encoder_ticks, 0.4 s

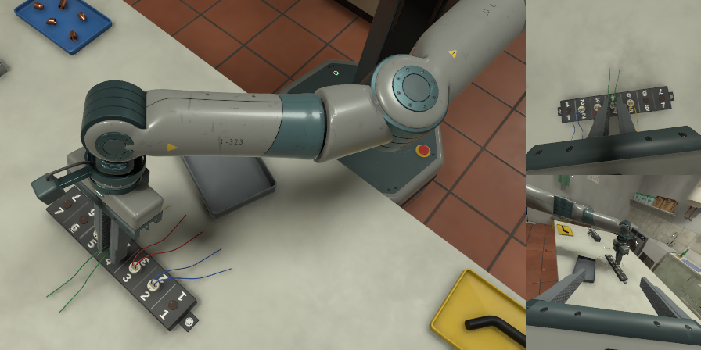R joints 51 51 -19 115 -83 67 -28, 625 -205 258, 45 81 -37, 89 -38 24, 128. L joints 86 10 -74 47 64 -85 -137, 871 132 49, 29 5 -95, 15 -99 0, 16. Torso joints 607. Camera 889 440 753, -34 -33 -88, -76 65 5
2625,2625,1835,3355,1099,2812,1732,128,3023,2165,1210,2578,2775,1076,489,16,607

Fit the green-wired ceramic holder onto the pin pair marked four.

2625,2625,1835,3355,1098,2812,1731,128,3019,2163,1209,2576,2773,1080,489,0,607
